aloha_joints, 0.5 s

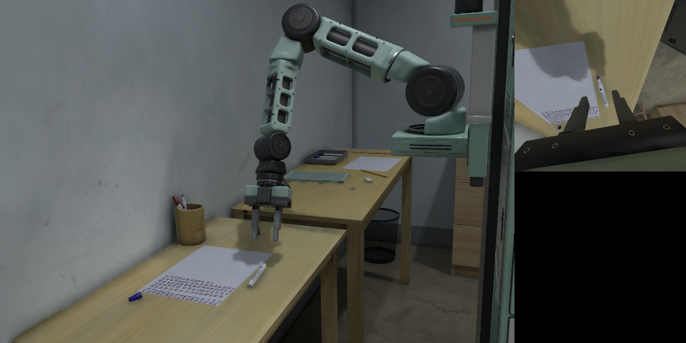R joints 7 59 32 121 -45 4 -41, 586 114 78, -5 42 -91, -99 -12 0, 42. Torso joints 740. Camera 110 1148 498, 42 -88 -22, -91 -42 -5
[0.123, 1.030, 0.567, 2.112, -0.786, 0.067, -0.716, 0.38, 0.740]

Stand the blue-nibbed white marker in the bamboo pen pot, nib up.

[0.059, 1.071, 0.509, 2.085, -0.786, 0.016, -0.707, 0.38, 0.740]
